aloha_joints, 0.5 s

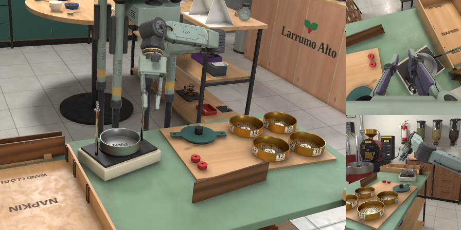R joints -18 108 76 86 101 79 -52, 839 -302 212, 57 -23 -79, -33 -94 4, 24. Torso joints 617. Base. Camera 2047 -870 805, -80 43 -42, 44 90 8
[-0.315, 1.887, 1.331, 1.493, 1.766, 1.382, -0.914, 0.20, 0.617, 0.000, 0.000, 0.000]

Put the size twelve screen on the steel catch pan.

[-0.574, 1.822, 1.292, 1.582, 1.741, 1.328, -0.753, 0.20, 0.617, 0.000, 0.000, 0.000]
